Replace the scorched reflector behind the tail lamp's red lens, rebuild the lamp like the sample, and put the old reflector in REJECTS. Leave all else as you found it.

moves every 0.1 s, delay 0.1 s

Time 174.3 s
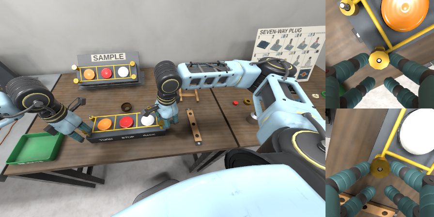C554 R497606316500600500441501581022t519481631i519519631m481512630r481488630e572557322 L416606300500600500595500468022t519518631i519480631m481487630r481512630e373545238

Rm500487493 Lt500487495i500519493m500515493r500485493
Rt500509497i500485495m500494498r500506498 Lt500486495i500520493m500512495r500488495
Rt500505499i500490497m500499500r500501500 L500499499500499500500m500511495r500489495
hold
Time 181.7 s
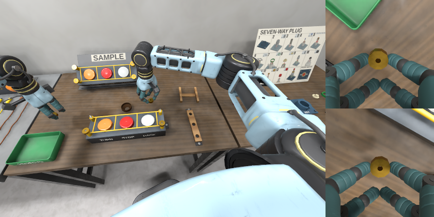C554 R477609351500600500422500437020t519482631i519519631m481507628r481492628e550557328 L382603327500600501420499560020t518516631i519480631m481493628r481508628e380544250

R512464479500425500500 L560479496499426499500
R516473471500425500500 L566490496499426499500
R518482465500425499500 L566498496500428499500
R520489461500426499500 L554508496500436499500
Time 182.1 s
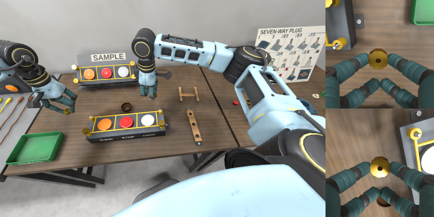C554 R481597343499600501503501400020t519482631i519519631m481507628r481492628e556551327 L403596326500600500404500473020t518516631i519480631m481493628r481508628e382538252

R521495459500426499500e521498496 L539517497500447499500
R520500459499426499500e522499496 L522516497500465499500
R519505461499427500500 L511510498e504500506
R515512469499435500500 Le502499503
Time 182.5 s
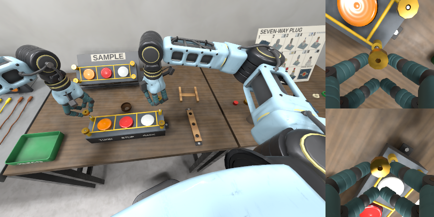C554 R487596330500600501575501434020t519482631i519519631m481507628r481492628e563550326 L412600325500600500426500433020t518516631i519480631m481493628r481508628e383538254

R511516479500447500500
R506514488500465500500
hold
hold
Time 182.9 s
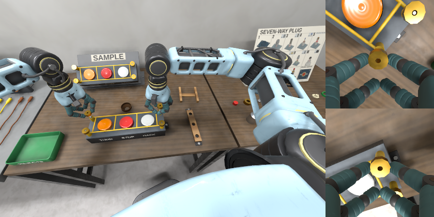C554 R490601325499600500597501476020t519482631i519519631m481507628r481492628e566552325 L413601325500600500427500431020t518516631i519480631m481493628r481508628e383538254

hold
hold
hold
R500505499 L500505499
R500510499 L499510499
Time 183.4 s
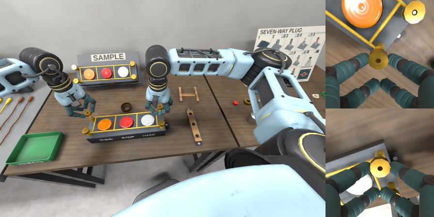C554 R490602325500600500597500477020t519482631i519519631m481507628r481492628e566552325 L413601325500600500427500431020t518516631i519480631m481493628r481508628e383539254

R500512499 L499512499
R500511499 L500511499
L500508499
R500504499500504500500 L501504499500504500500
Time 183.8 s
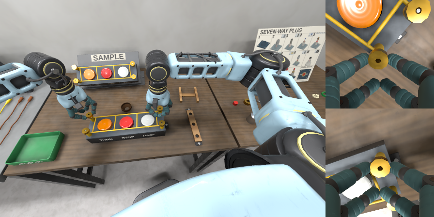C554 R490605325500600500597500477020t519482631i519519631m481507628r481492628e566554325 L412605325500600500427500431020t518516631i519480631m481493628r481508628e383540255

R497501501500524500500 L504501501500524500500
R493501503500548500500 L507501504500548500500
R491501506500567500500 L510501504500567500500
R491501508500576500500 L512501503500576500500
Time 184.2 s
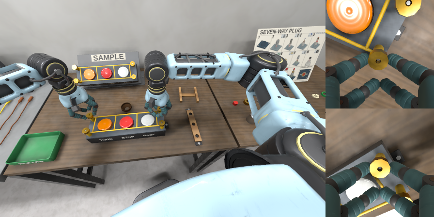C554 R488605326500600500586500450020t519482631i519519631m481507628r481492628e565554325 L414605326500600500410500456020t518516631i519480631m481493628r481508628e384541256

R493501510500580500500 L513501501500579500500
R496501511500581500500 L513500498500581500500
R499501512500582500500e497502501 L513500495501581500500e501500502
R501501512500582500500e500501500 L512501492501581500500
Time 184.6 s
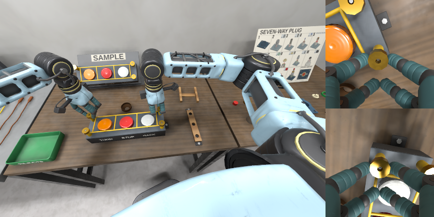C554 R486605329500600500518500402020t519482631i519519631m481507628r481492628e562556326 L417605327500600499408501540020t518516631i519480631m481493628r481508628e385542258

R504501511500581500500e504502499 L510501490501581500500
R507501511500581501500e506503498 L508501488500581500500
R510501509500581501500e507501498 L505501487500581500500
R511501507500582500500 L502501486500581500500
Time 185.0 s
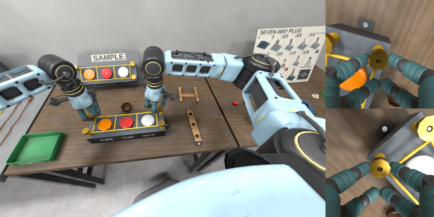C554 R487606333500600500435500424020t519482631i519519631m481507628r481492628e563556325 L420606324500600500474500597020t518516631i519480631m481493628r481508628e385542257

R513501504500582500500 L499500486500581500500
R514501501500582500500 L496500486500581500500
R514501498500581500500 L494500488500581500500
R513501495500581500500 L492501489500581500500e492501489
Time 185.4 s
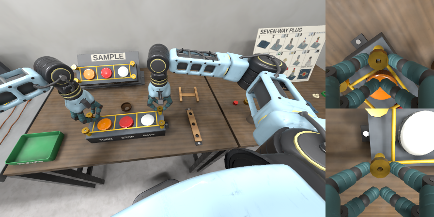C554 R492605335500600500401500515020t519482631i519519631m481507628r481492628e567556324 L420605320500600500568500574020t518516631i519480631m481493628r481508628e382543253

R512501492500581500500 L489501492500581500500
R510501490500581500500 L488500494500581500500
R508501488500581500500e507501497 L487500497500580500500
R505501487500581500500e505500498 L487501500500581500500
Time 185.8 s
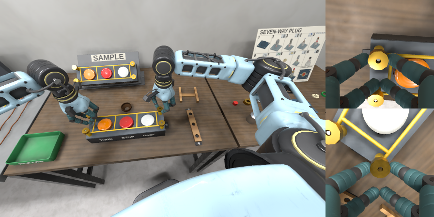C554 R495606332500600500449500586020t519482631i519519631m481507628r481492628e571558323 L416606318499600500600501494020t518516631i519480631m481493628r481508628e380544251

R503501486499582500500 L488501503500581500500
R500501486499582500500 L489501505500581500500
R497501486499582500500 L491500508500581500500
R494501487500581500500 L493500510500581500500
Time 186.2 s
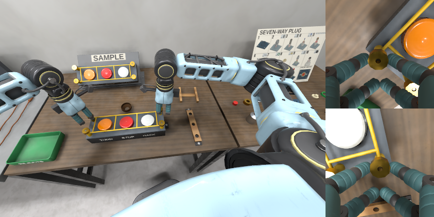C554 R495606329500600500525500597020t519482631i519519631m481507628r481492628e572558323 L413606319500600501566500425020t518516631i519480631m481493628r481508628e379545250

R492501489500581500500e490503503 L496500511500581500500
R490501491500577500500e489502504 L498501511500577501500
R492501494500557500500 L499501508500556501500
R496501496499533500500 L500500504500532501500
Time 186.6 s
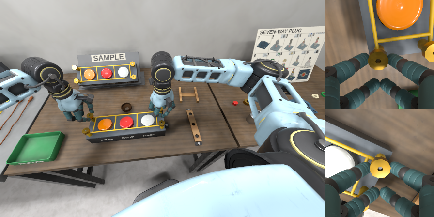C554 R493606326500600500590500544020t519482631i519519631m481507628r481492628e569559323 L411606323500600500486500401020t518516631i519480631m481493628r481508628e380546252

hold
L500500500500505500500
R500501499500502500500
hold
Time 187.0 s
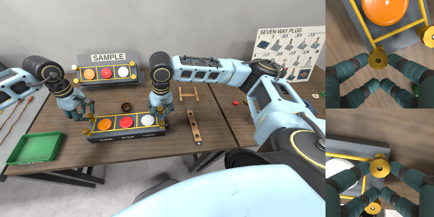C554 R492606325500600500597500526020t519482631i519519631m481507628r481492628e568559323 L411606323500600500468500405020t518516631i519480631m481493628r481508628e381546253

hold
R500500499t500504499i500491497 Lt500496499i500509497
R501500499500496500500t500501500i500497499 L500500498500496500500t500499500i500503499
R504500501500475500500t500499500i500501500m500501500r500499500 L500499495500475500500t500501500i500499500m500499500r500501500e499495498
R507500503500451500500t500497500i500503500m500503500r500497500 L500499491500451501500t500503500i500497500m500497500r500503500
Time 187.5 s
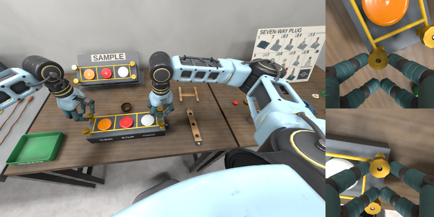C554 R492606325500600500596500528022t519481631i519519631m481507628r481492628e568559323 L411606323500600500470500405021t519517631i519479631m481493628r481508628e381546253

R509499506500433500500t500495500i500505500m500506501r500494501 L502499489500433501500t500505500i500495500m500494501r500506501
R509498508500424500500t500494500i500507500m500512502r500488502e506494498 L504499488500424500500t500508500i500493500m500487502r500512502
R507499510500421500500t500497500i500504500m500512503r500488503 L506499488500421500500t500506500i500496500m500487503r500512503
R505499511500420500500i500501500m500510502r500490502 L508499490500420500500t500503500i500501500m500489502r500510502
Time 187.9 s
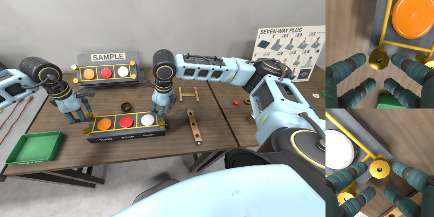C554 R495605328500600500545500589034t519476631i519525631m481517629r481482629e571558323 L412605320500600500549500413035t518525631i519473631m481483629r481518630e380544250

R502500511500420500500m500507502 L510500492500419500500
R499499512501419500500m500504501r500496501 L511500494500419500500m500496501
R496499511501419500500e493496503 L512500496500419500500r500502501
R494499510501419500500 L513499498500419500500
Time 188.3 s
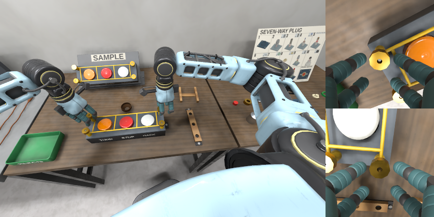C554 R495605332500600500459500591033t519476631i519525631m481523631r481476631e571558323 L415605318500600500599500484033t518525631i519475631m481476631r481523631e380544250

R492500508500419500500m500501500 L512499501500419500500r500501500e505496507
R490500506500419500500 L512499504500419500500e506495508
R488500503500419500500 L511500507500419500500
R488500501501420500500 L509500508500419500500
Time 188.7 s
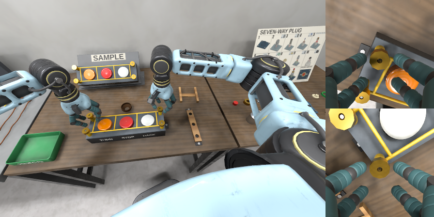C554 R492606334500600500403500525033t519476631i519525631m481524631r481476631e568557324 L419606319500600500575500567033t518525631i519476631m481476631r481524631e381543253

R488499497501420500500 L506500510500419500500
R489499495500420500500 L503499511500419500500
R489499492500419500500e491498503 L501499511500419500500
R491499490500419500500e491496503 L498499511500419500500
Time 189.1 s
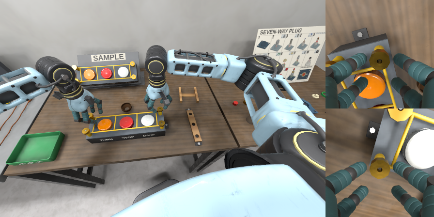C554 R488606334500600500419500441033t519476631i519525631m481524631r481476631e564557325 L421606323500600500495500600033t518525631i519476631m481476631r481524631e384543256

R493500488500419500500e494496502 L496500510500420500500e506496506
R496499487500419500500e497498501 L493499509500420501500
R499500487500419500500e498497501 L491499507500419501500
R501500487500420500500r500501500 L489499505500419500500t500499500i500501500m500501500
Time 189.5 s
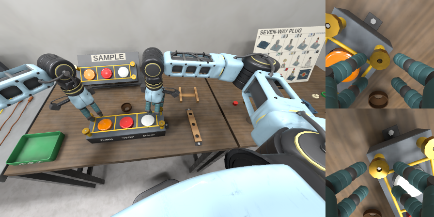C554 R486606330500600500496500400033t519476631i519525631m481524631r481476631e563556325 L419606326500600500419500559033t518525631i519476631m481476631r481524631e385542257

R504500487500420500500t500504499i500494499m500494499r500506499 L488500502500419500500t500495499i500507498m500506498r500494499
R506499488500420500500t500505500i500495500m500495500r500505500 L488499500500419500500t500495500i500505500m500505500r500496500
R509499489500419500500t500505500i500495500r500505500 L488499497500419500500t500495500i500505500m500504500r500496500
R510499492500423500500t500504500i500496500m500496500r500504500 L489499495500424500500t500496501i500504501m500503501r500496501e496494494
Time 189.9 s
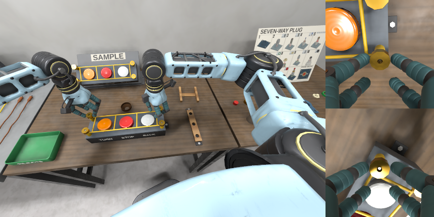C554 R488605326500600500575500434024t519480631i519520631m481520631r481480631e564555325 L415605327500600500404500473024t518520631i519480631m481480631r481520631e385541256

R508500494500444500500t500502500i500495500m500496500r500505500 L492500495500444500500t500499500i500499500m500504500
R505500497500468500500t499500500i500499500m500495500 Lt500500499i500500499m500504500r500496500
Rt500505498i500494498m500495498r500505498 Lt500496499i500506498m500503499r500497499
Rt500510496i500487495m500489495r500511495 Lt500490497i500514496m500509496r500490496
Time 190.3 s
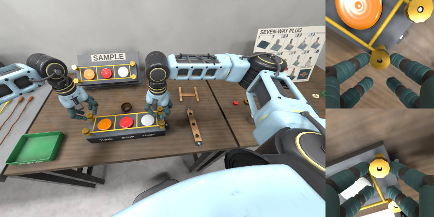C554 R490606325500600500597500477022t518481631i519519631m481515631r481485631e566555325 L413606326500600500427500432023t518519631i519481631m481484631r481517631e384540255

Rt500514495i500481492m500484493r500516493 L500499499t500486495i500520493m500515493r500484493
Rt500512496m500487494 Lt500486495i500521492m500515493r500484493
R500499499500504500500t500513496i500481493 L501499499500504500500t500486495m500510496
R497499501500525500500t500512496i500481492m500493497 L504499501500524500500r500494497
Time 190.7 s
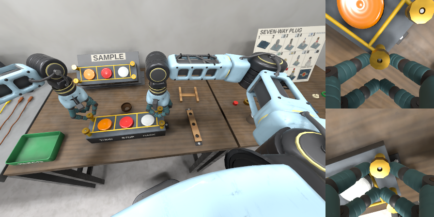C554 R490606325500600500597500477019t519483630i519518631m481506627r481494627e566555325 L413605326500600500427500432019t518517631i519482631m481494626r481506627e384540255

R494499503500549500500 L508499503500549500500r500494497
R492499505500568500500e490499503 L511499503500567500500
R492499507500577500500 L513499502500576500500
R494499509501580500500 L513499499501580500500
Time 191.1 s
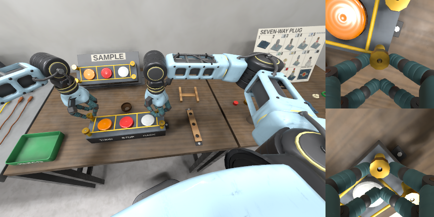C554 R488605327500600500566500424019t518483630i519518631m481506627r481494627e564555325 L416605327500600500401500486019t519517631i519482631m481494627r481506627e385541257

R496499511501581500500 L513499496501581500500e502501503
R499499511501581500500 L512499493501581500500
R502499512500581500500 L511499491500581500500
R505499511500581500500 L509499489500581500500
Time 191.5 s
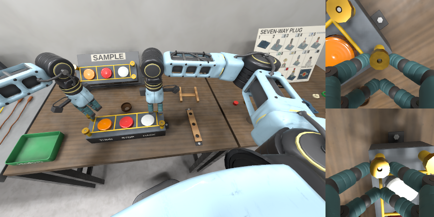C554 R486606331500600500482500402019t518483630i519518631m481506627r481494627e563556325 L419605325500600500427500569019t519517631i519482631m481494627r481506627e385542257

R507499510500581500500 L507499487500582500500
R509499508500582500500e507501498 L504499486500582500500
R511499506500582500500e507499498 L501499485501582500500
R512499503500581500500 L498499486501581500500
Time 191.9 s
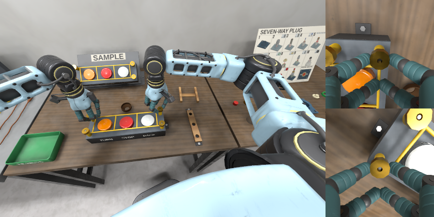C554 R489606334500600500412500453019t518483630i519518631m481506627r481494627e565556325 L421606322500600500509500600019t519517631i519482631m481494627r481506627e383543255

R513499501500581500500 L495499487500581500500
R513499498500581500500 L492499488500581500500e494500492
R513499495500581500500 L490499490500581500500
R511499492500581500500 L489499493501581500500
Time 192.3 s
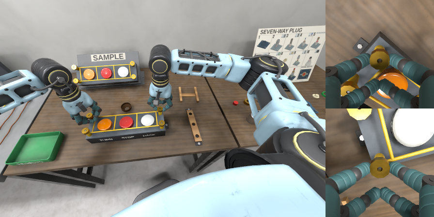C554 R493606334500600500408500539019t518483630i519518631m481506627r481494627e568557323 L419606318500600500583500555019t519517631i519482631m481494627r481506627e381544252

R510499490500582500500 L487499496501581500500
R507499488500582500500e505500498 L487499499500582500500
R505499487499582500500 L487499501500582500500
R502499486499581500500 L488499504500582500500e500502500
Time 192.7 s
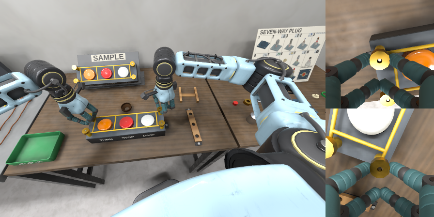C554 R495606332500600500463500593019t518483630i519518631m481506627r481494627e571558323 L415606318500600500598500480019t519517631i519482631m481494627r481506627e379545250

R499499486499581500500 L490499507501581500500e502499503
R496499487500581500500 L492499509501581500500
R495499489500573500500t500509497i499485495m500495498r500505498 L495499509500573500500t500490497i500516494m500505498r500495498
R498499495500532500500t500503499i500495498m500498499r500502499 L498499504500532500500t500497499i500505498m500502499r500498499
